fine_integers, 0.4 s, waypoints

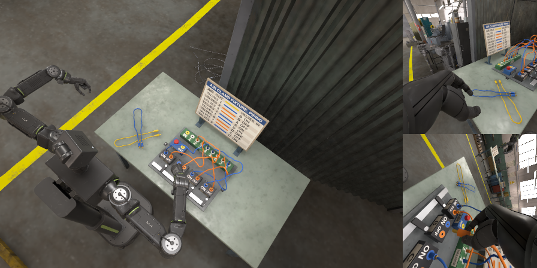R 394 -292 210, 46 -12 -88, 18 98 -4, 2, tips 12 30 104, 13 50 105, 6 38 53, -8 36 47, -18 35 43. L 373 418 316, -14 -55 -82, -97 26 0, 14, tips 12 -20 104, 13 -58 105, 5 -36 62, -8 -34 55, -18 -33 50. Base. Camera 52 -545 1652, 38 19 -90, 63 -77 10
39402,-29189,20985,2296,26470,-1071,180,1208,2966,10444,1311,5036,10501,573,3776,5311,-810,3576,4743,-1818,3500,4309,37303,41849,31596,15906,-20762,5045,1400,1234,-2042,10426,1310,-5779,10519,525,-3624,6233,-829,-3401,5521,-1782,-3277,5030,0,0,0

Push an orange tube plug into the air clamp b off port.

42649,-27229,10873,2677,24674,-1340,0,1583,5683,9163,1843,2433,9207,571,3776,5302,-822,3501,4807,-1793,3506,4319,37360,41851,31573,15904,-20751,5030,1439,1247,-1990,10432,1302,-5766,10518,514,-3646,6198,-831,-3399,5484,-1763,-3317,4982,0,-8,0
